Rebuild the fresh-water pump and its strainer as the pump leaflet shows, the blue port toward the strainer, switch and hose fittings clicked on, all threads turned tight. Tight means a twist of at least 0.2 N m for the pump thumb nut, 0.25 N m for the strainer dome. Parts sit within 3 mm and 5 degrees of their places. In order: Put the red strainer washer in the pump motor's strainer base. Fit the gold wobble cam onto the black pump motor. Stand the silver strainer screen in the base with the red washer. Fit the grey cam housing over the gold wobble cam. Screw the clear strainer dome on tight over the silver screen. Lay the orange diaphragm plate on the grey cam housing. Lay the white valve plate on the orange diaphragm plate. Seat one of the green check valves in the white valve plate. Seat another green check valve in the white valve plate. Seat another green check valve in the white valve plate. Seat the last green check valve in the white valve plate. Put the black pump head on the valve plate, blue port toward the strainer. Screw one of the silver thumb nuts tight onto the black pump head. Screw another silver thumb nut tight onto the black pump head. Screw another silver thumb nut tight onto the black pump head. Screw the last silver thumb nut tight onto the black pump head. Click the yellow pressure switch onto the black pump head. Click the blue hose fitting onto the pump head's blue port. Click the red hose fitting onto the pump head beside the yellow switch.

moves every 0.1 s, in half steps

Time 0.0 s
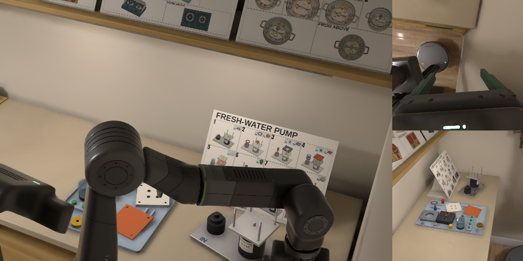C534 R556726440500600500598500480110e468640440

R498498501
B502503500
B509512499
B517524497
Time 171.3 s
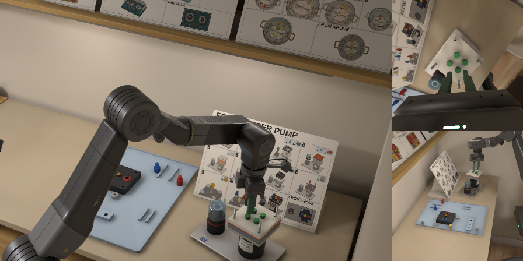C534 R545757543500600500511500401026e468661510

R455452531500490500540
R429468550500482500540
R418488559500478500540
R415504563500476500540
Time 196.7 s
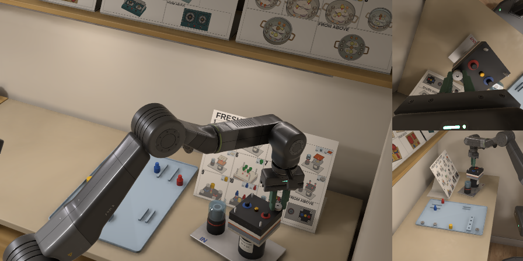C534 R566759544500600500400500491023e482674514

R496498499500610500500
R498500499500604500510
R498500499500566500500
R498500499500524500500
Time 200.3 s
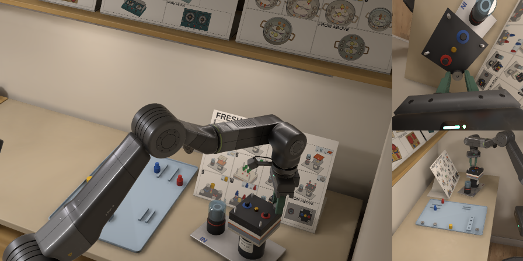C534 R566759544500600500492500600033e482674514

hold
hold
R497498497
hold
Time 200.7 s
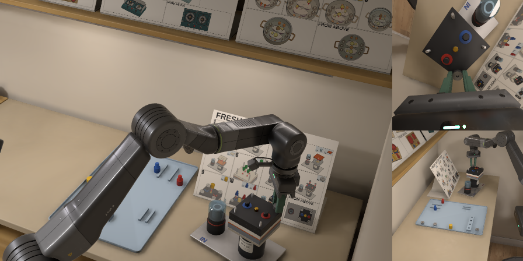C534 R566759544499600500489500599023e482674514

hold
hold
R496498499501544498500
R496498499501586498500
R496498499500602500500
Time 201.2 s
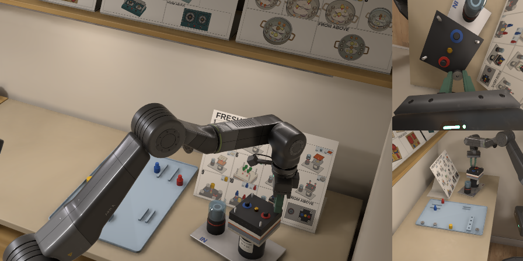C534 R566759544500600500519500598023e482674514

R496498499500604500500
R496498499500606500500
R496498499500606500500
R496498499500604500500
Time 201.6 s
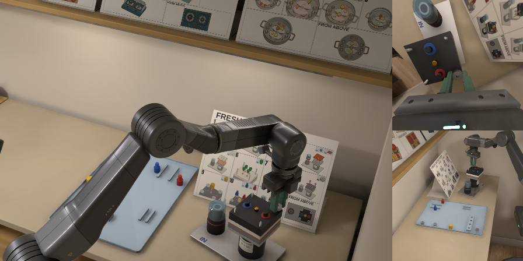C534 R566759544500600500583500556023e482674514

R498498499500604500500
R498498499500604500500
R498498499500604500500
R498498499500604500500
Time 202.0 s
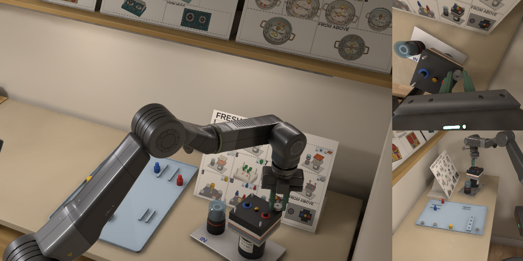C534 R566759544500600500598500482023e482674514

R498498499500604500500
R498498499500604500500
R498498499500604500500
R498498499500604500500
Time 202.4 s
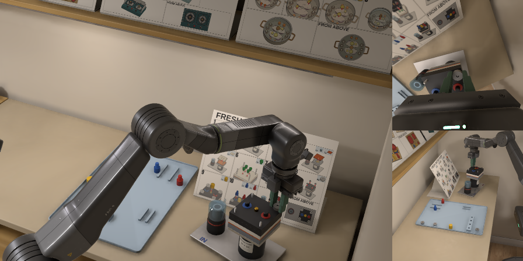C534 R566759544500600500558500418023e482674514

R498498499500606500500
R498498499500606500500
R498498499500604500500
R498498499500604500500
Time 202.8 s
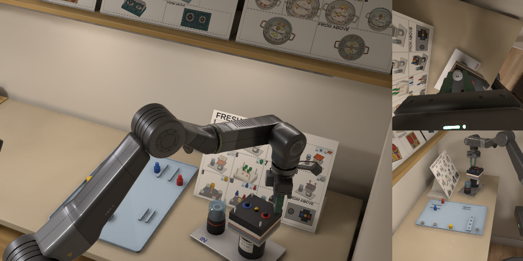C534 R566759544500600500484500401023e482674514

R498498499500604500500
R498498499500604500500
R498498499500604500500
R498498499500604500500
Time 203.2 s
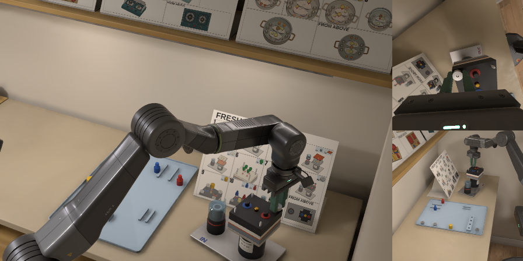C534 R566759544500600500419500441023e482674514

R498498499500604500500
R498500499500604500500
R496500499500604500500
R496500499500604500500
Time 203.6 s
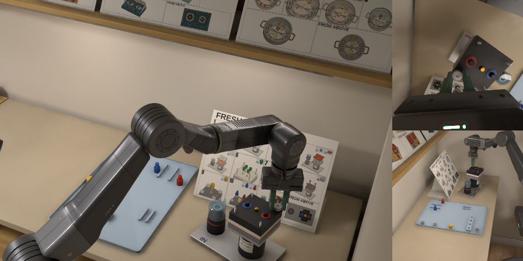C534 R566759545500600500401500514023e482674514

R496500499500598500510
R496500499500562500500
R496500499500522500500
hold
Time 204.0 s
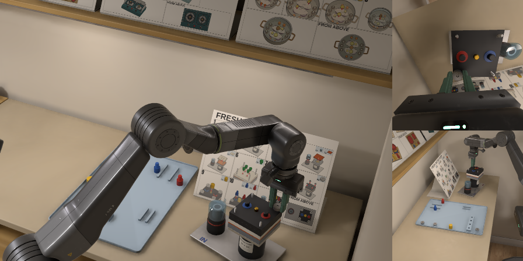C534 R565759545500600500418500558032e482674514

hold
R499496498
R499496498500492500500
R499498498500454500500
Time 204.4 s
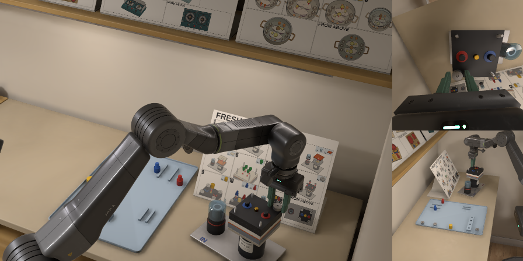C534 R566759545500600500417500556033e482674514

R499498498500412500500
R496496499500392500500
R496496499500388500500
R498498499500388500500
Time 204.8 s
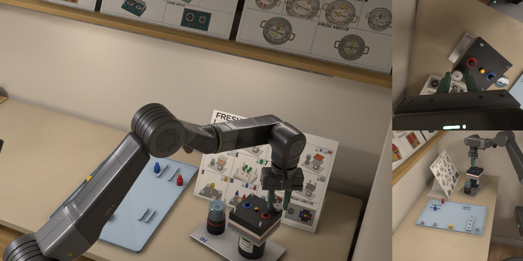C534 R565759545500600500401500486033e482674514

R499498498500388500500
R497498497500388500500
R497496497500388500500
R498498499500388500500
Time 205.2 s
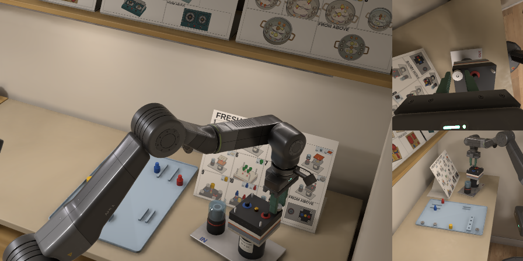C534 R565759544500600500444500417033e482674514

R498498499500390500500
R496498499500390500500
R497498497500388500500
R497498497500388500500
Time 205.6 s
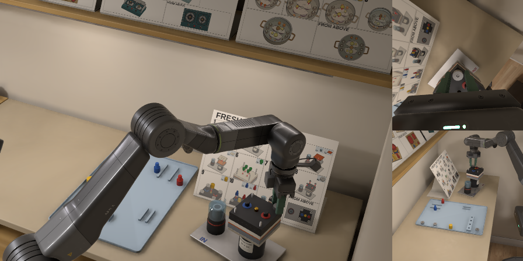C534 R565759545500600500523500403033e482674514

R498498499500388500500
R498496499500388500500
R496498499500388500500
R497498497500388500500
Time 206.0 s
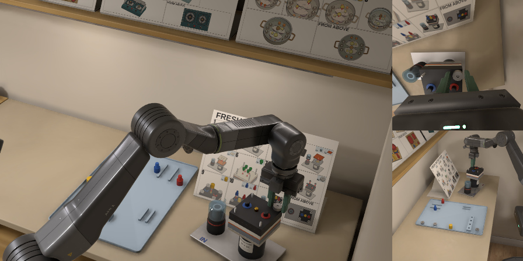C534 R565759545500600500587500451033e482674514

R499498498500388500500
R499498498500388500500
R498498499500388500500
R496496499500388500500
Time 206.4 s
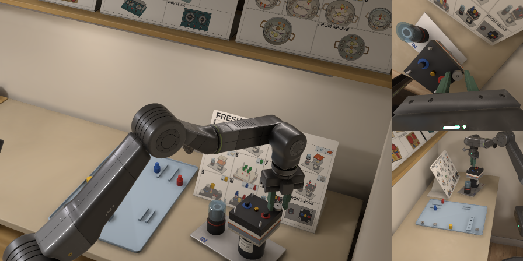C534 R566759545499600500595501532033e482674514

R496496499501388498500
R499498498501388498500
R499498498500388500500
R498498499500388500500
